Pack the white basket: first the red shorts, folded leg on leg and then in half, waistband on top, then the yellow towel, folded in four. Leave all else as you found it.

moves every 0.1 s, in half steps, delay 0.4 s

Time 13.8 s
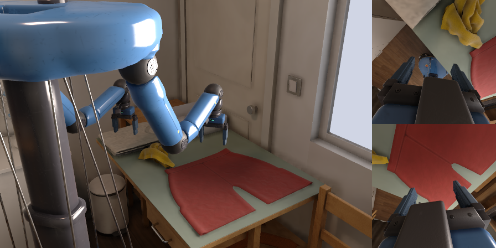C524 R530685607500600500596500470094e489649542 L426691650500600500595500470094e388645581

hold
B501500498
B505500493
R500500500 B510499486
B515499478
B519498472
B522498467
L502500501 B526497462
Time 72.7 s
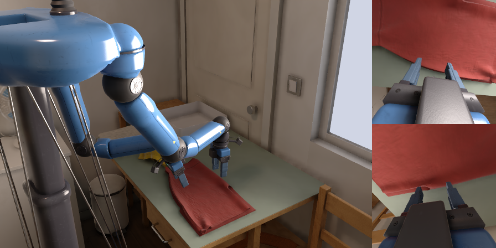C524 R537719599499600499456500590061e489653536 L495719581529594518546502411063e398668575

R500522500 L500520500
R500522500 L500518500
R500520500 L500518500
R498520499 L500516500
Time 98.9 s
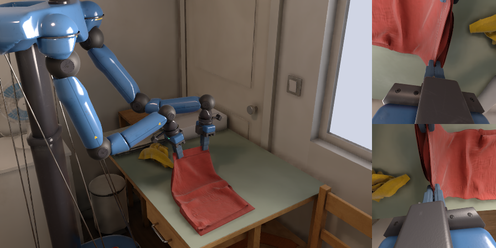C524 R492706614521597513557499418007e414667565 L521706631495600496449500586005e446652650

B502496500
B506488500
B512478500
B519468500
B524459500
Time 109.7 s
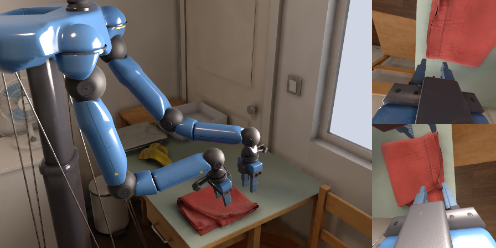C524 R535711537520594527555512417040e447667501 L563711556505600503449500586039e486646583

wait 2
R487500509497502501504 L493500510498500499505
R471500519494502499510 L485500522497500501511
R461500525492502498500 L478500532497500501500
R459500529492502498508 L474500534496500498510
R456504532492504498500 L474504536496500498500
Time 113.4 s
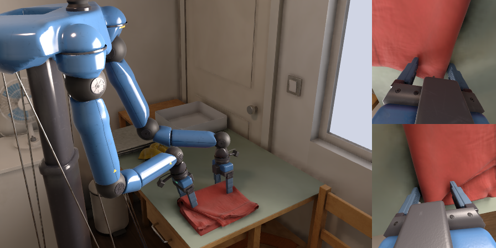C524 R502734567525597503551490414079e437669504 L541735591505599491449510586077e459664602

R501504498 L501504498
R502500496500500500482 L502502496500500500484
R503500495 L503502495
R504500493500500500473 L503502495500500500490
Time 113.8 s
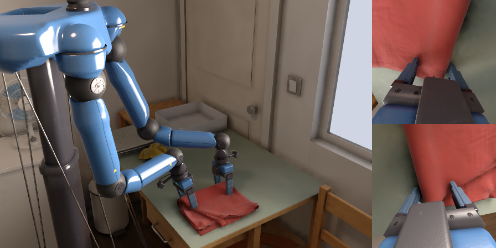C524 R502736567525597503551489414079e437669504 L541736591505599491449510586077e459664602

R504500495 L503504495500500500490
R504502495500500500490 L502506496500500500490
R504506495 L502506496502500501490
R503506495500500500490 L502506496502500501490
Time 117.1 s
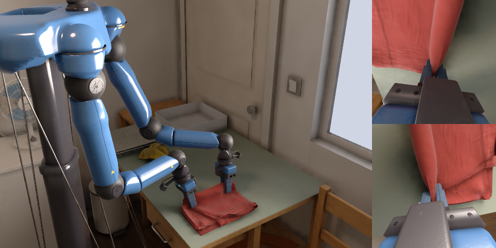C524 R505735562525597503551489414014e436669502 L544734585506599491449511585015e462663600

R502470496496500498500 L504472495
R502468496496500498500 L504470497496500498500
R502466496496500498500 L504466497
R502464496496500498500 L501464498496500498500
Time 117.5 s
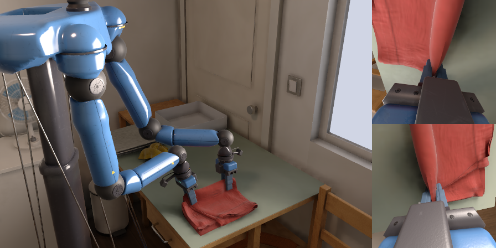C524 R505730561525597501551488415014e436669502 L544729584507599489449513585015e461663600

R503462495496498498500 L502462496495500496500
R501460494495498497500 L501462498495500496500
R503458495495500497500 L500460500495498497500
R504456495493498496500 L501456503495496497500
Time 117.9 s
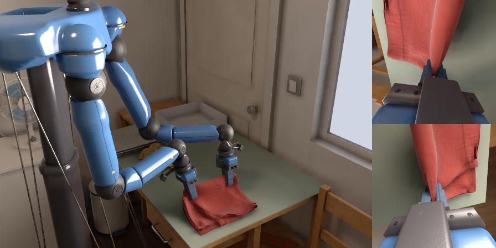C524 R506723560526596499550485415014e436669502 L545723583508599487450515585015e461663600

R506454492493496496500 L501454503495496497500
R506452492493494496500 L501452503494494495500
R506450492491492496500 L501450503492492494500
R506450492491490496500 L500450504491490496500
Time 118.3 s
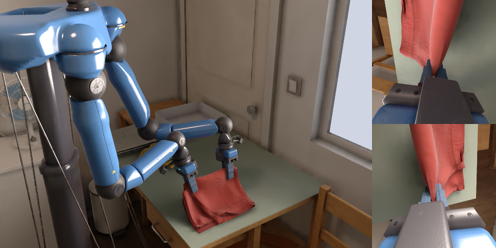C524 R507714559528596496551482416014e437669503 L545714583510598483449520584015e460664601

R509450491491488496500 L502448505491490496500
R512452490492488494500 L502450505492488494500
R512452490492488494500 L502452505492486494500
R511454492492488494500 L501454507495486493500
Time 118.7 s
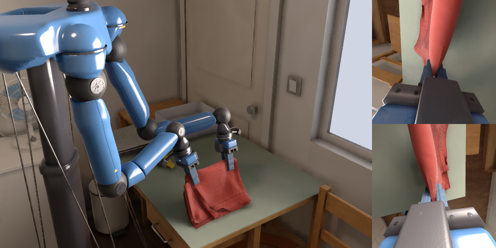C524 R508703558531595492554476419014e438668505 L546704583515597479446526580015e459664602

R512456493493486492500 L498454508495486493500
R515458492493482492500 L495456511495484493500
R515458492493480492500 L494458513495480493500
R517458493495478493500 L492460516493476492500
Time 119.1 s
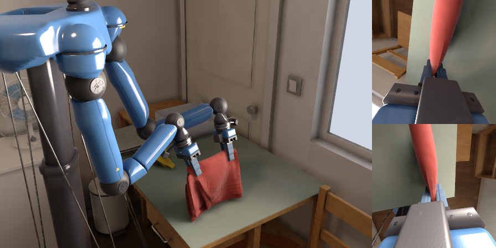C524 R511693556536593490560469426014e440668507 L546693584520595474440533573014e458664603

R520460492495476493500 L489460517493476492500
R521462493493474492500 L489462517495476493500
R521464493493474492500 L489464517495474493500
R519466494495476493500 L489466514495474493500
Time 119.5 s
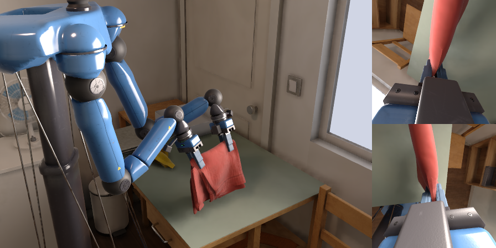C524 R514683554542590490567462436014e441668508 L545683587529592474434539564014e457665603

R519468494495478491500 L489468513495476493500
R521472494495478491500 L493472510496480494500
R521472494497480492500 L496474509497482492500
R521474494496484494500 L497474505497482492500
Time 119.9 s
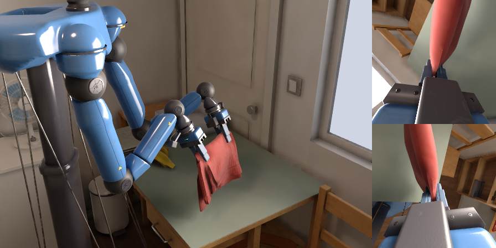C524 R519675552548587495575455452014e443667508 L543675590539589476425546548014e453666604

R520476496496484494500 L497476505496482494500
R519478498497484492500 L497478505496484494500
R517478497497486492500 L497480505499486493500
R515480496496486494500 L498480504499488493500
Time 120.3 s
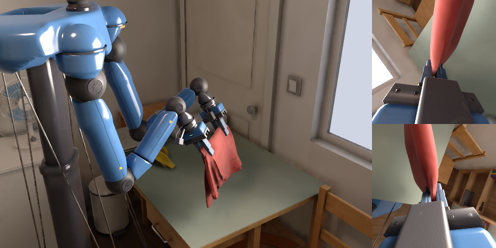C524 R523669551554584501579450466014e444667508 L541669593547586480421551534014e450667604

R517482497498486495500 L498480504498488495500
R517484497499488493500 L498484504498488495500
R515486496499490493500 L499486502499488493500
R514486498498490495500 L499488502500490496500
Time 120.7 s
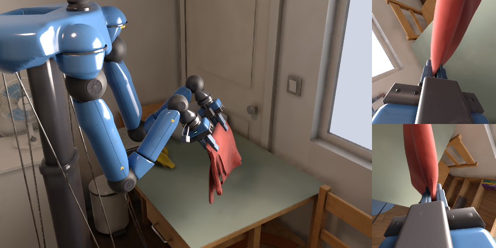C524 R527664551558582505580445476014e446667509 L541664594553583485420556524014e448667604

R513486500500490496500 L499488502500490496500
R512488499500492496500 L499488502500492496500
R510490498500494496500 L499490502500494496500
R507494499499496497500 L499494502499496497500
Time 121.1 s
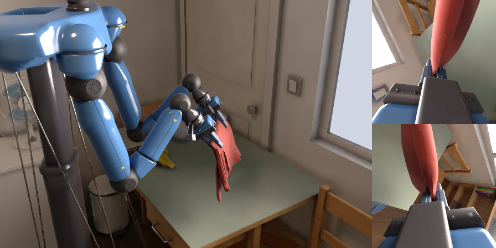C524 R531661550560579510579441484014e447667508 L541661594558580489421559516013e447667603

hold
hold
hold
hold
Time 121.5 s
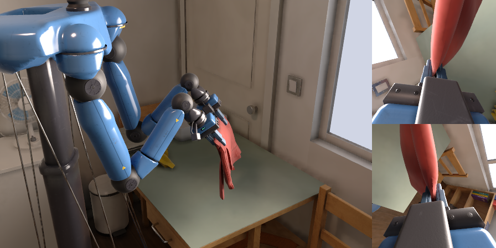C524 R534658550562577514578439490014e449666508 L540658595561579492422562511013e447667603

hold
hold
hold
hold
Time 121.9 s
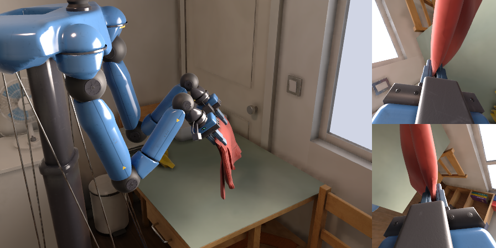C524 R535658550562577514578439490014e449666509 L540658595561579492422562510013e447667603

hold
hold
hold
hold
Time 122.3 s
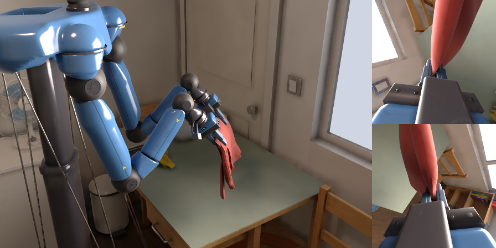C524 R535658550562577514578439490014e449666509 L540658595561579492422562510013e447667603

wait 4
B500502502
B501508510
B502516522
B502525534
B502533545
B502540554
B503546561
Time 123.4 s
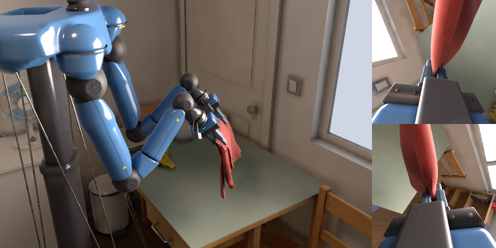C524 R535658552562577515578439491014e449666510 L540658597561579493422562510013e446667605

B503550567
B502553572
B501554576
B502555576
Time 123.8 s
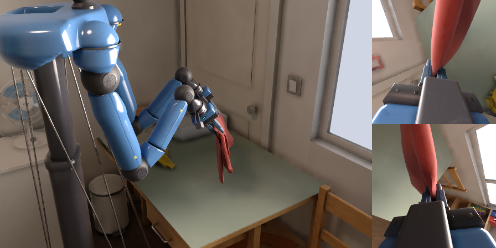C524 R534658582559577523579439501014e455666529 L534658627562579501421562499013e439667622

B502555575
B502554573
B502550569
B502545563
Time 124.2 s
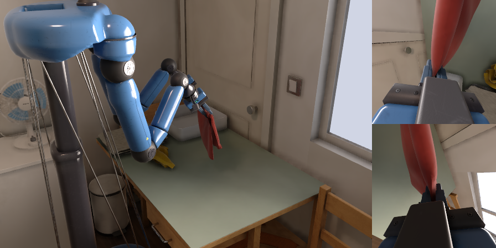C524 R524658632553577535577439518014e458666563 L514658676560579514423562482013e423667650

B502540555
B502533545
B502525535
L503496495502498501500 B502517525
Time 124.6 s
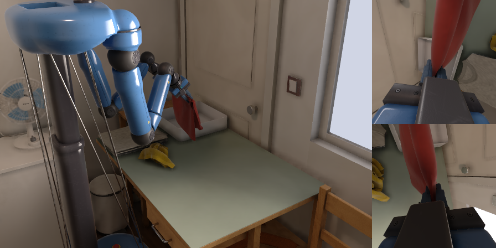C524 R502658680544577546571439535013e453666597 L482658720556579527429562465013e399667675

B502509513
hold
hold
hold
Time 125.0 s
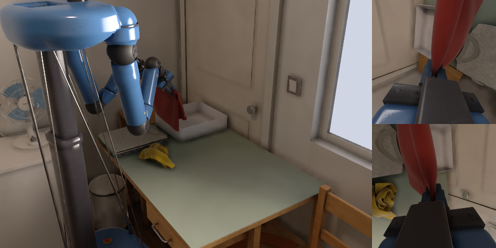C524 R482658707537577552565439545013e446666618 L456658744551579535435562455013e382667687

hold
L496500503
hold
hold
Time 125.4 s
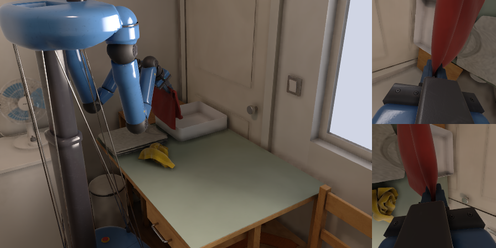C524 R479658710536577553564439546013e445666621 L453658747550579537436562454013e379667688

hold
hold
hold
hold
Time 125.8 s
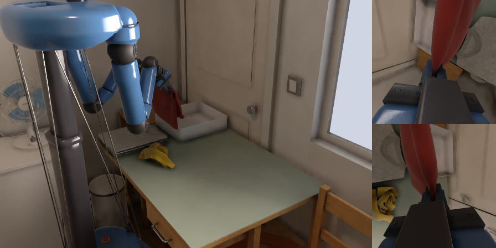C524 R479658710536577553564438546013e445666621 L453658747550579537436562454013e379667688

hold
hold
hold
hold
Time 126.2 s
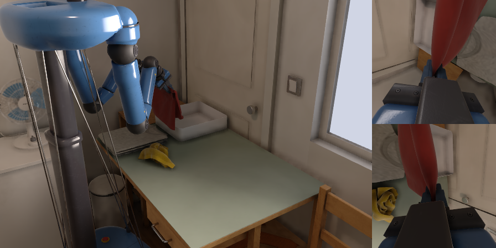C524 R480658710536577553564439546013e445666621 L453658747550579537436562454013e379667689

hold
hold
hold
hold
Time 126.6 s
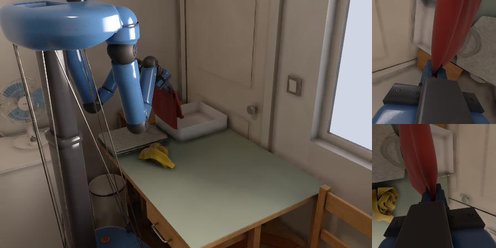C524 R479658710536577553564439546013e445666621 L453658747550579537436562454013e379667689

hold
hold
hold
hold
